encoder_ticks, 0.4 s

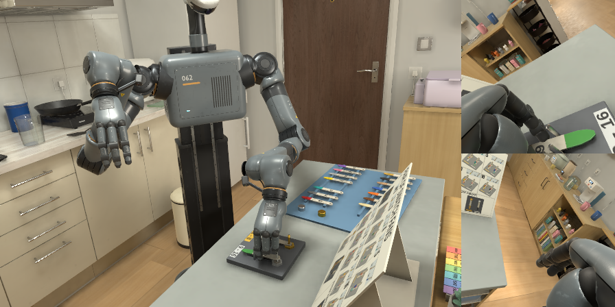R joints 19 38 9 138 41 -115 29, 480 -301 325, 0 1 -100, 100 0 0, 96, tips 17 -13 122, 29 106 123, 6 107 125, -18 107 121. L joints 28 16 -39 89 22 -61 16, 606 3 37, 1 -4 -100, -84 53 -3, 3, tips 16 -32 124, 25 -59 125, 6 -44 70, -13 -40 62. Torso joints 706. Base. Camera 1334 -260 596, -91 24 -34, 28 96 -7
2267,2484,2148,3613,2515,745,2372,96,17,-13,122,29,106,123,6,107,125,-18,107,121,2364,2232,1603,3063,2301,1352,2225,3,16,-32,124,25,-59,125,6,-44,70,-13,-40,62,706,0,0,2048

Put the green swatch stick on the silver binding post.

2267,2484,2148,3613,2515,745,2372,96,17,-13,122,29,106,124,6,107,125,-18,107,121,2366,2229,1599,3052,2298,1356,2224,0,18,-33,123,25,-56,124,6,-44,69,-13,-41,61,706,0,0,2048
